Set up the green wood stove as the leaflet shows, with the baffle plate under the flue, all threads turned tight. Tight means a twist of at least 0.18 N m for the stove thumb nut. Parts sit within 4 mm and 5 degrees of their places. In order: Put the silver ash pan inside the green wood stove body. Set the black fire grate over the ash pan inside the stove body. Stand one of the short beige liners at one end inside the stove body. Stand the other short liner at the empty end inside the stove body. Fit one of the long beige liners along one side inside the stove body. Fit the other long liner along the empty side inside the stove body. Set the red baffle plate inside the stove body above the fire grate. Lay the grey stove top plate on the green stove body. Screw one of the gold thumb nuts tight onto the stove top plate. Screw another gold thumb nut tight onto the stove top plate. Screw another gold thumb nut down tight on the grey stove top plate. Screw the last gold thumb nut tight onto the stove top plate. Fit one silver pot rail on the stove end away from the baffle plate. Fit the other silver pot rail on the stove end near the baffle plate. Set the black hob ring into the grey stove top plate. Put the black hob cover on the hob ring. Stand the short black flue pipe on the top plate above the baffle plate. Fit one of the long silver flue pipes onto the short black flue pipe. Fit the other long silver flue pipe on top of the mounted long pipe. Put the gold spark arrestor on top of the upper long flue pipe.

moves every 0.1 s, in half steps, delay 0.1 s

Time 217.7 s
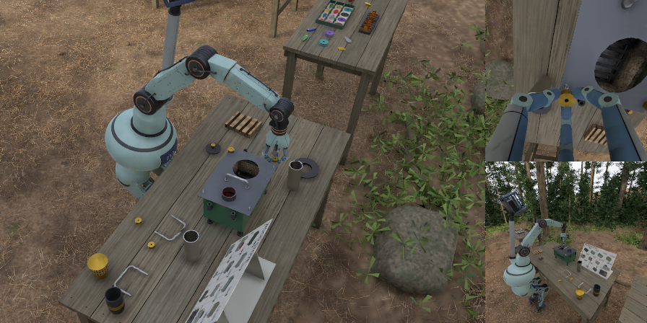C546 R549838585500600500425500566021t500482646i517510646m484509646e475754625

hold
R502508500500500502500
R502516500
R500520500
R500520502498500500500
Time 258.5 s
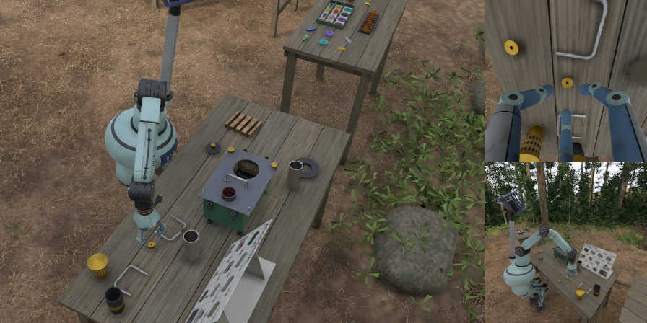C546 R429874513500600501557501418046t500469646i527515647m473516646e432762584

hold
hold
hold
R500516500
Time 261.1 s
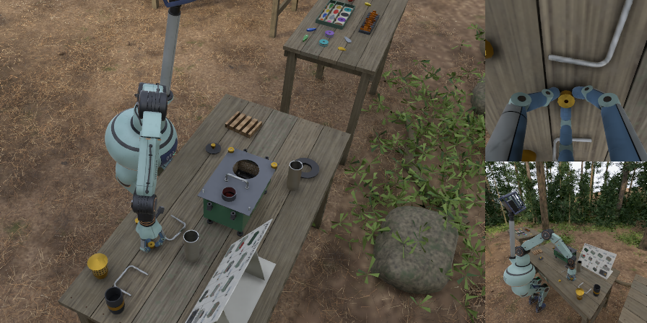C546 R429890513500600500558500418024t500480646i517509647m482510647e433770578

Rt500503498i493497497m507497497
Rt500507496i488493494m513493494
Rt500510495i485491492m515492493
R500492500
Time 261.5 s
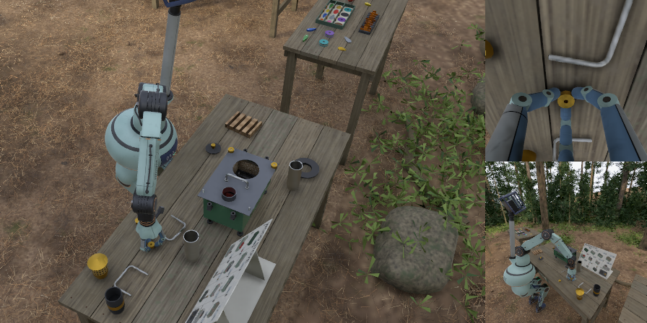C546 R429890513500600500558500418023t500481646i516509647m482510646e433770578

R500480500i486493493
R500458500500490500500
R504432501500470500500
R512414502500450500500
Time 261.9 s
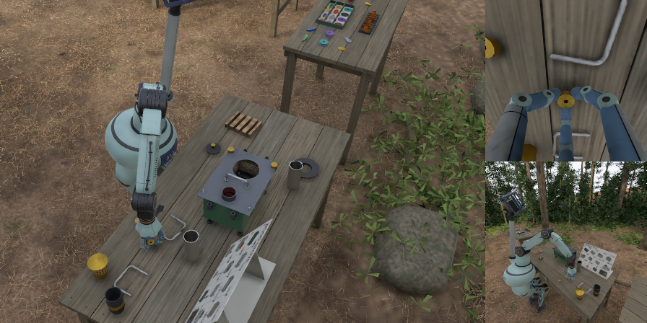C546 R429885513500600500560500420021t500482645i516508646m483510646e433767580

R522408504500440500500
R534410504500434500500
R544422506500434500500
R552430507500434500500
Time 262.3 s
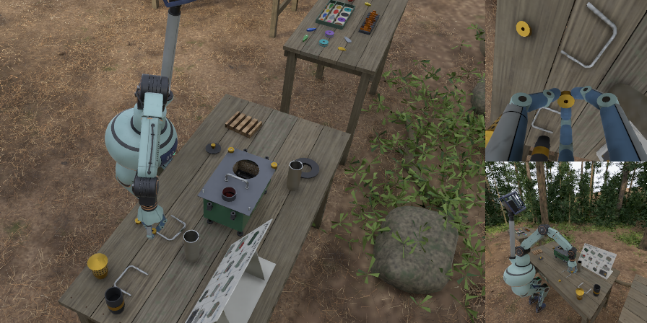C546 R434866514500600500588500452021t500482645i516508646m483510646e434758588

R557436508502434500500i485494493m513492494
R565444509502432500500
R569452510500432500500
R573458511500434500500
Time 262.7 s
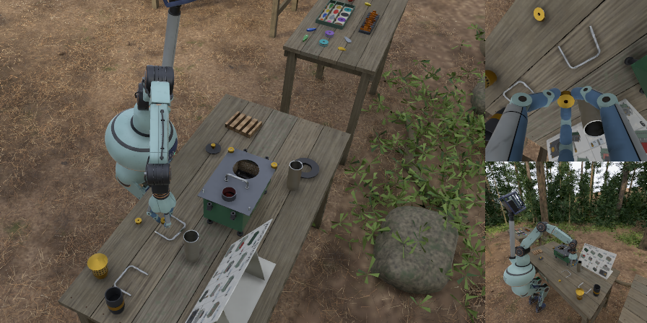C546 R446852516500600500600500500021t500482645i516509646m483509646e439753595

R573464511500434500500
R576470509500434498500
R577472511500434498500
R579476512500434500500
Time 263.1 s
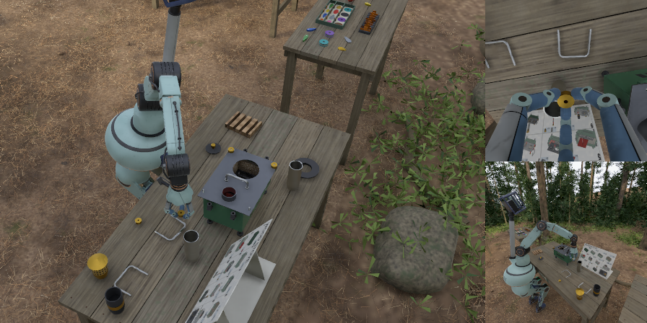C546 R464843519500600500584500554021t500482645i516509646m483509646e446752599

R579478512500434500500
R581482512502432500500
R579482512500432500500t500508497m514492493
R579482512500434498500
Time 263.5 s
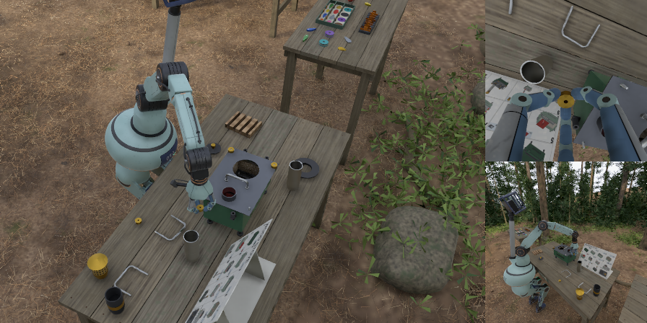C546 R479839521499600500554500584021t500482645i516509646m483509646e450753600

R581484512500434498500
R583484512500432500500
R583482512500434500500
R583486512500436500500
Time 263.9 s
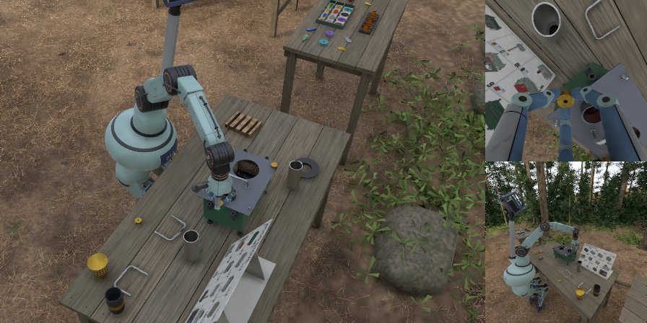C546 R497836524500600500506500600021t500481646i515509646m483509646e457757600

R585488513500438498500
R581498512500452498500
R573510511500472498500
R552520507500488500500
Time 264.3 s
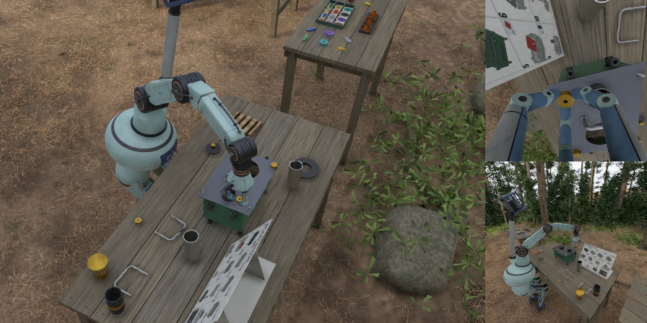C546 R517834527500600500460500592021t500481646i515509646m483509646e467767597

R528522505
R510516502
R502508500
hold
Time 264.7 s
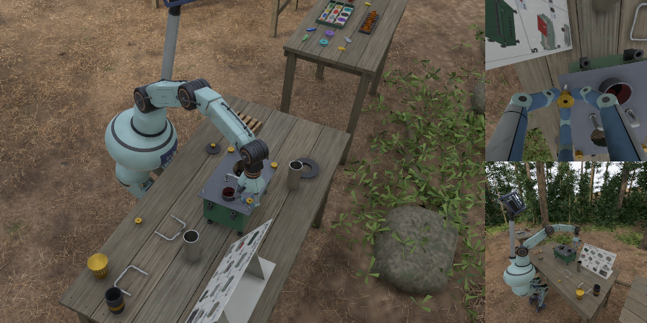C546 R522838528500600500458500591021t500481646i515509646m483509646e469770597

Ri487493493m514492492
hold
R498504500
R498512500
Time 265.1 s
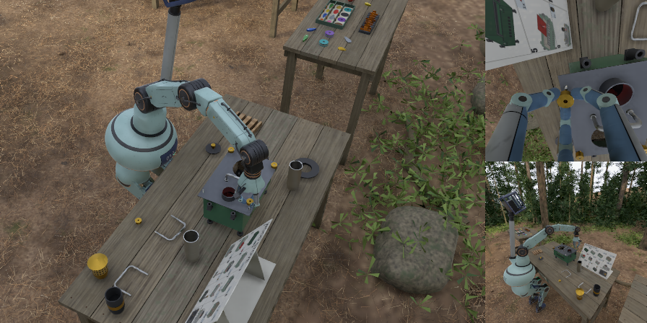C546 R522838528500600500458500591021t500481646i516508646m483509646e469770597

R500518500
R500520502
R500520502
R500516500
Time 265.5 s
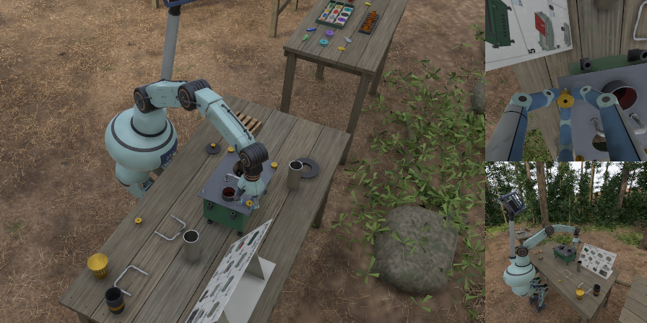C546 R522841528500600500458500591021t500481646i516508646m483508646e469770597

R500512500
R500508500
hold
hold
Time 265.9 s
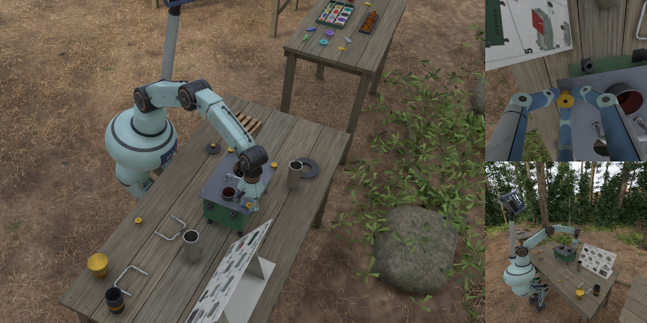C546 R522844528500600500458500591021t500481646i516508646m483508646e470770597

R498500500
hold
hold
R500506500i487494494m513493494
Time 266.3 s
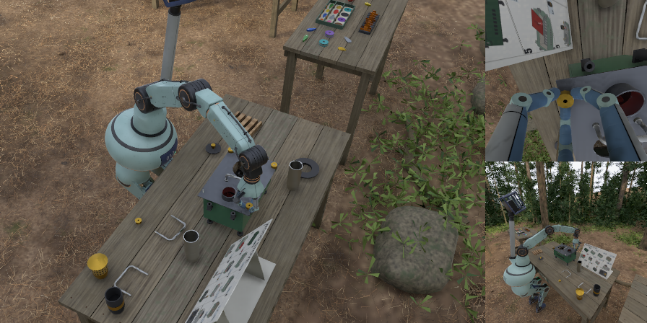C546 R522844528500600500458500591021t500481646i516508646m483508646e470770597

R500512500498504500500
R500510500498524500500
R500504500500548500500
R498502500500578500500
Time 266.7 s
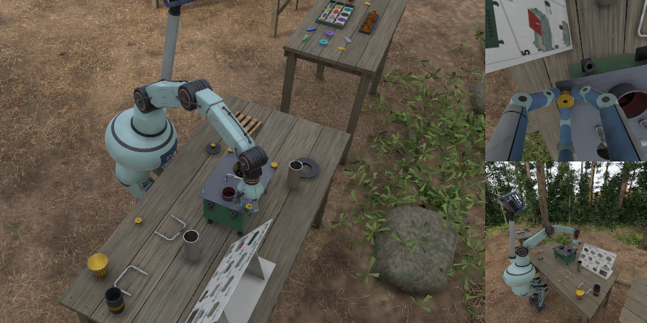C546 R522846528500600499464501593021t500481646i516508646m483509646e470770597

R498500500500598500500
R500498502500608500500
R500500502500612500500
R500500502500612500500
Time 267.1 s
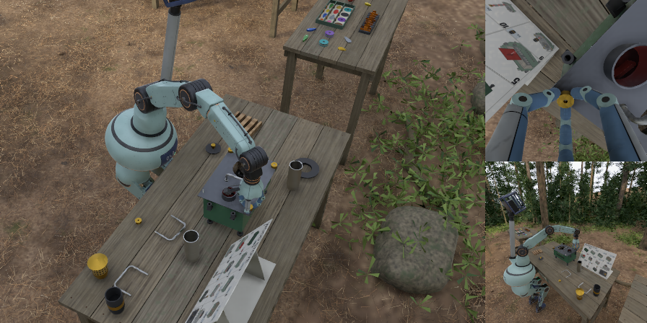C546 R522846528500600499531501595021t500481646i516508646m483509646e470770597

R500500500500614500500i488495494
R500500500500614500500
R500500500500612500500
R500500500500612500500
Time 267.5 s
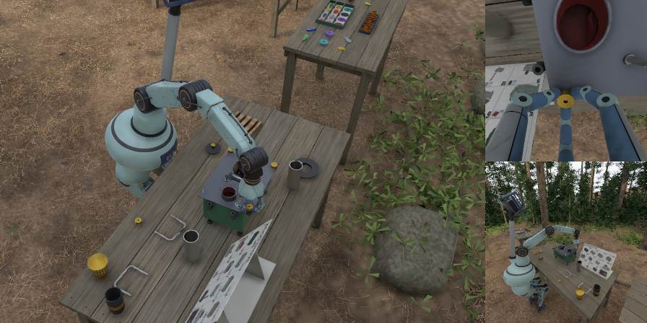C546 R522846529499600500592501540021t500481646i516508646m483509646e470771597

R500498500500612500500
R500498500500612498500
R500500500500612498500
R500500500500612500500
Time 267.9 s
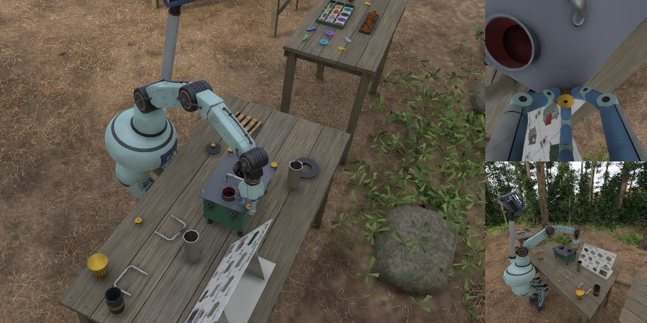C546 R523846528500600500591500458021t500481646i516508646m483509646e470771596

R500498500500612500500
R500498500500614500500t500507497i487495494m511491494
R500500498500614500500
R500500498500612500500
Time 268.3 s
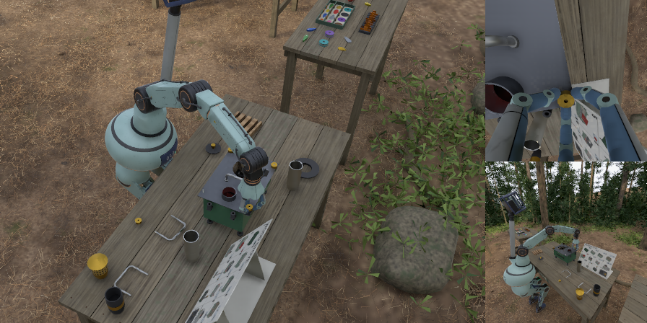C546 R523846528500600500530500405021t500481646i516508646m483509646e470771596

R500498498500612500500
R500498500500610500500
R498500500500610498500
R498498500500614498500
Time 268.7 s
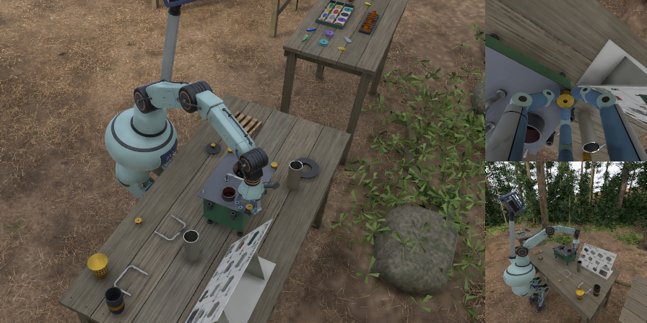C546 R523846528500600500450500413021t500481646i516508646m483508646e470772596

R498498500500614500500
R498498500500614502500
R498498500500612500500
R498498500500612500500
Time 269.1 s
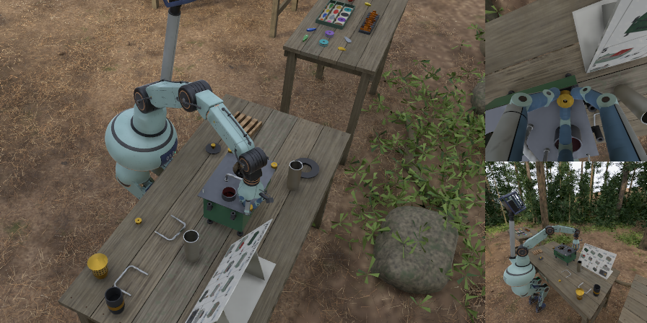C546 R522846528500600500400500491022t500481646i516508646m483508646e470771596

R498498500500606500500
R500498500500588500500
R500498500500566500500t500509496i489495494m513493493
R500498500500534500500
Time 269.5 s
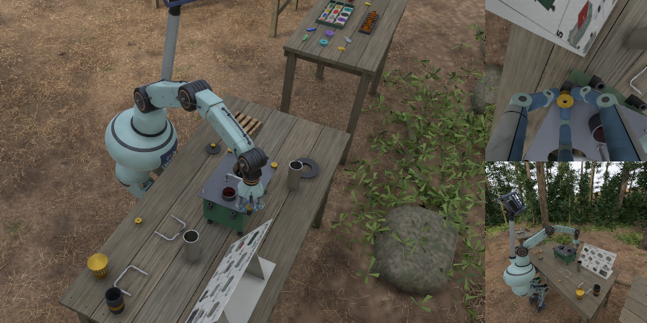C546 R522846528501600500416501554022t500481646i515508646m482508646e470770596

R500498500500512500500
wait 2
Rt500504498i494497497m506496497
Rt500500501i499500500m500500501
Rt500498500i502501500m498501500
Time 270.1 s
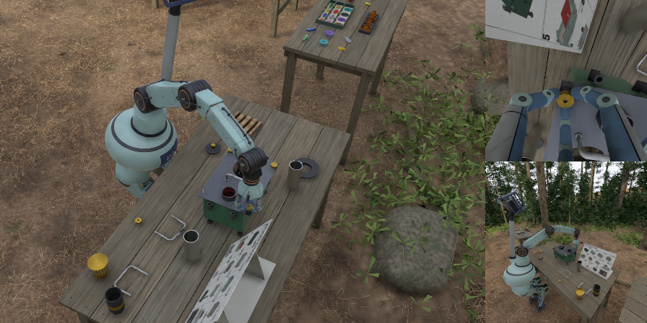C546 R522846528501600500425501566023t500480646i516508646m482509647e470770596

Rt500496500i503502500m497502500
Rt500496499i504502499m497502499
Ri503502500
Ri503502500
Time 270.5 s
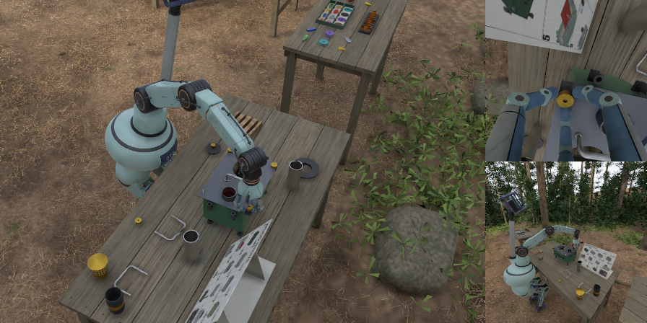C546 R522846528501600500425501566030t500476646i519510646m479511646e470770596

Ri502502500m499501500
R500500500500488500500
R500500500500466500500t500499500m500501500
R500500500500438500500
R500500498498410500500t500499501
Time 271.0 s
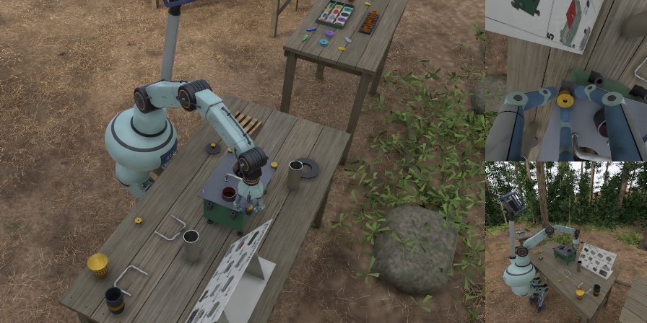C546 R522846528501600500415501552034t500475646i522512646m478512646e470770596

R502500498498392500500
R502498500500388500500
R502498500500388500500
R500498500500386500500
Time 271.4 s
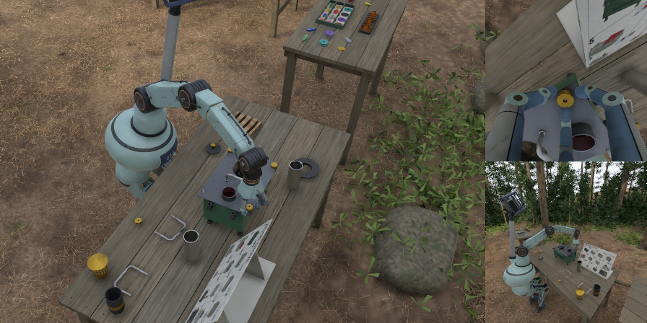C546 R522846528501600500401501487034t500474647i522512646m478512646e470771596

R500498500500386500500
R502500500500390500500
R502500502500386500500
R502500502500388500500
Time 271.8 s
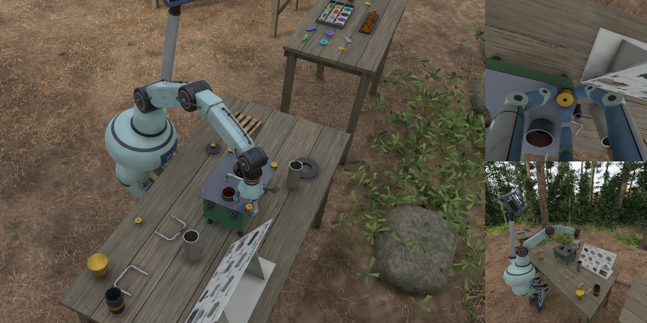C546 R523845528501600500444501417034t500474647i522512646m478512646e470771596

R500500502500390500500
R500502502500386500500
R500500502500388500500
R500500500500390500500
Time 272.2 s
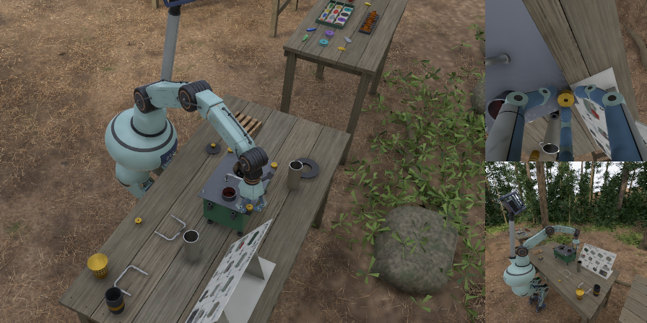C546 R523846528500600501535500406034t500474647i522512646m478512646e470771596

R500500500500390500500
R498500500500386500500
R498500502500388500500
R498500502498386500500
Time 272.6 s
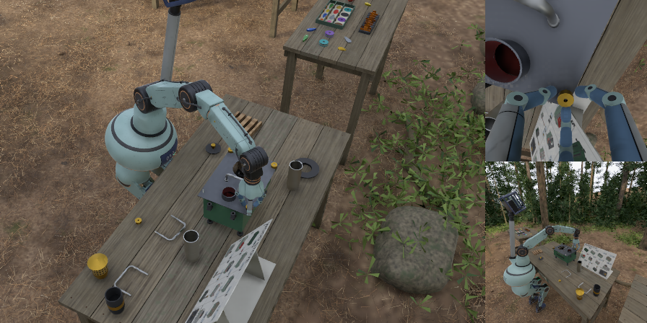C546 R523845529500600501588500453034t500474647i522512646m478512646e470771596

R500500500498386500500
R500500500500390502500
R498500500500390502500
R498500500500386500500
